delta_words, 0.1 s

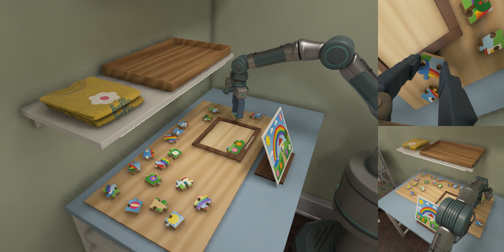R 231 636 1125, -2 100 1, -19 -2 98, 44. Base. Camera 694, -1 54 84, 100 1 0

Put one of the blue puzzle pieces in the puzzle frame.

R left 22 up 8 near 65 tipaway 1 ccw 12 tipleft 1 close 10 B500500500
